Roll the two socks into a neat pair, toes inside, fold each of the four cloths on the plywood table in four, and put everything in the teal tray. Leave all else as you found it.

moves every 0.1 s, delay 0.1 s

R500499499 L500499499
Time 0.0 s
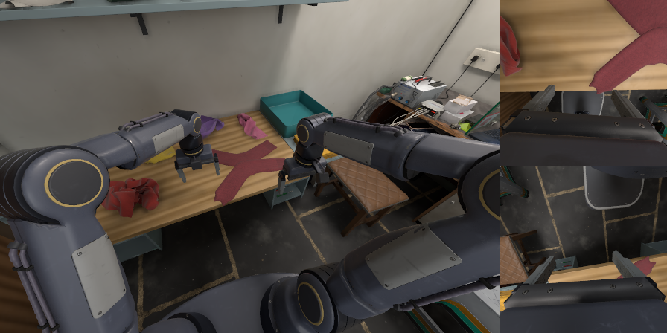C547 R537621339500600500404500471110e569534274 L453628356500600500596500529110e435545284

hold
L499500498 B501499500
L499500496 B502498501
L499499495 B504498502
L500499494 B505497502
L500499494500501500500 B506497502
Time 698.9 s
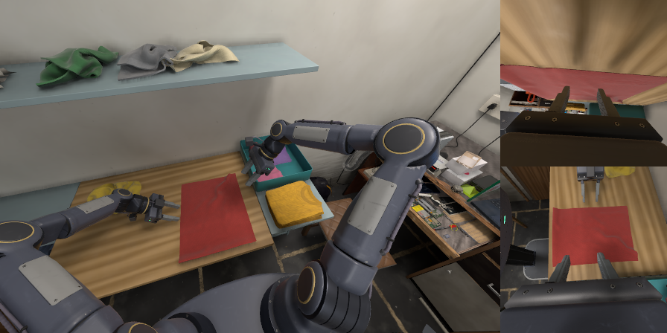C547 R493635360445582483471500596052e576557318 L418685349569571517477499597052e375593279

hold
hold
L508505493
L514510488500499500500
L515512487
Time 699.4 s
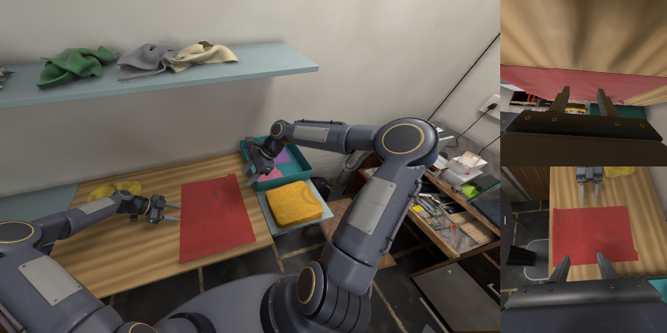C547 R493636360445582483471500596052e575557318 L421687347569571517476500597052e375594278

L510510491500499500500
L506509494
L503508497
L501507498
L500506498
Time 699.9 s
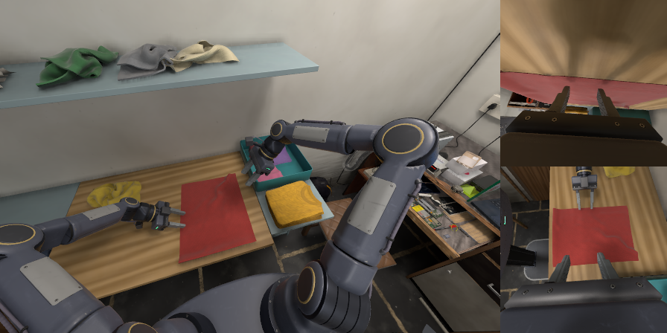C547 R493636360445582483471500596052e575557318 L424692344569571518475500597052e374596278

L500504499
hold
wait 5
L500499500
hold
hold
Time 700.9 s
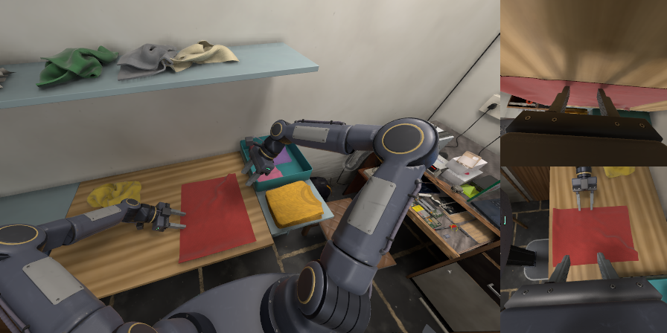C547 R493636360445582483471500596052e575557318 L424693344569571518475500597052e374597278

L501499499
hold
L500500499
L500501499
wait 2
L501500500
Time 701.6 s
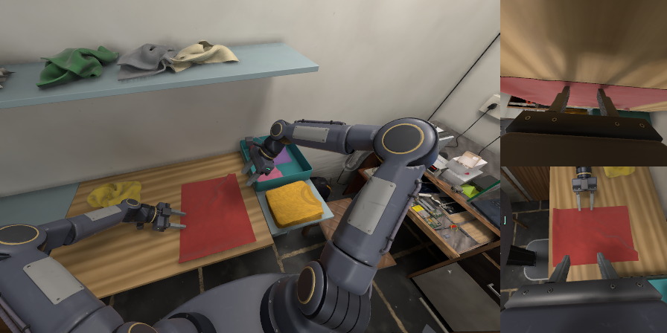C547 R493636360445582483471500596052e575557318 L424693344569571518475500597052e374597278

L501501500
hold
L500500499
hold
hold
L500501499
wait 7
L500501499500500500490
hold
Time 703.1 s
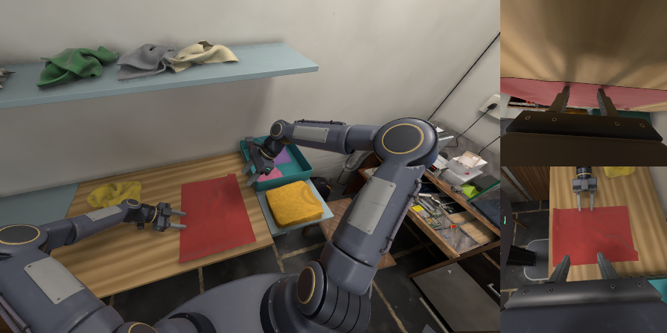C547 R493636360445582483471500596052e575557318 L424694345569570518475500597052e374598279

L500502499
hold
L500501499
hold
L500501499500500501490
L500501499500500501490
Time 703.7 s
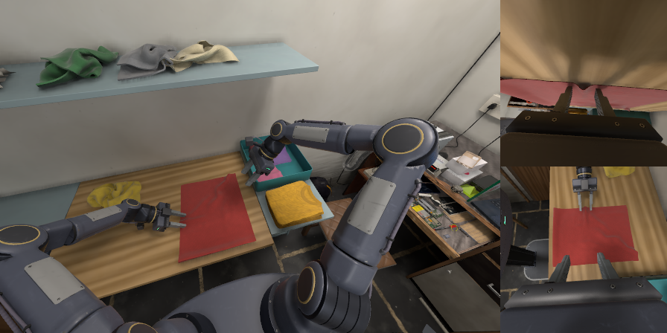C547 R493636360445582483471500596052e575557318 L424694345569570518475500597036e374598279

hold
hold
L500501499500500500492
hold
hold
hold
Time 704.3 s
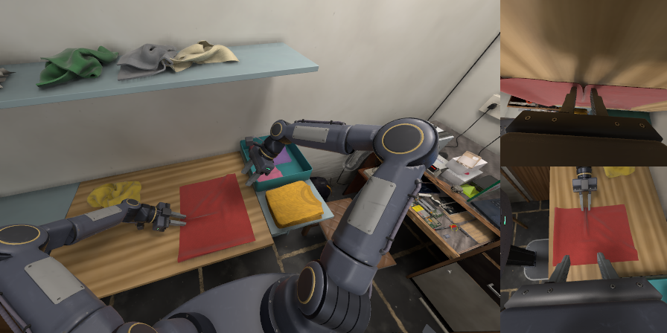C547 R493636360445582483471500596052e575557318 L424694345569570518475500597026e374598279

L500502499500500501490
L500502499500500501490
hold
L500501498
L500501498500500500492
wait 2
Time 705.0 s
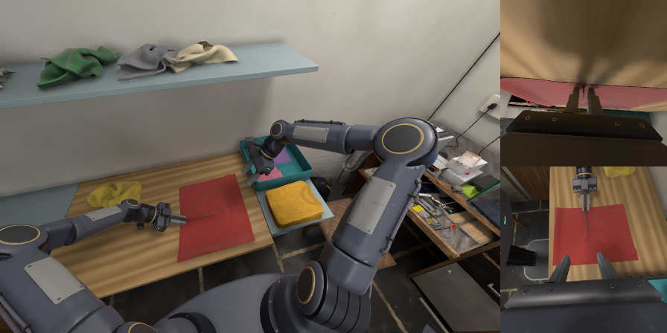C547 R493636360445582483471500596052e575557318 L424694345569570518475500597016e374598279

hold
L500502499
hold
L500501499500500501495
hold
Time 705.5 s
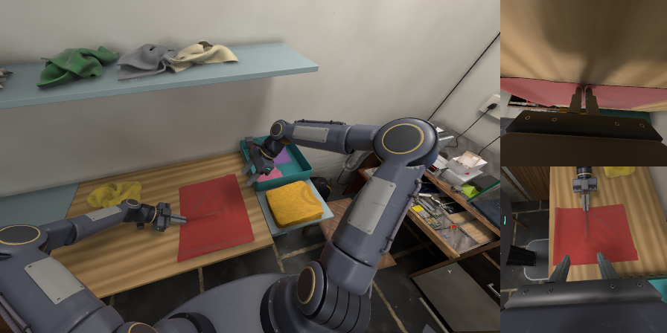C547 R493636360445582483471500596052e575557318 L424694345569570518475500597003e374598279

hold
L500502499
hold
L500501499
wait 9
R500498499 L502486499499499503500
R499496499500500501500 L503471500498499505500
R499494498 L505462501498500506500
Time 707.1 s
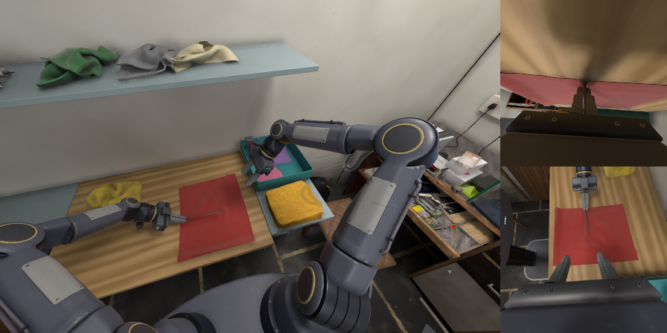C547 R493635360445582483471500596052e576557317 L424688345566573518474500597002e376591278

R500494498500500501500 L505464500498501507500
R499494499500500501500 L506465500498501509500
R499494499500500502500 L507467500498502510500
R499493498 L508470501498503511500
R499492498499500501500 L508471501498504512500
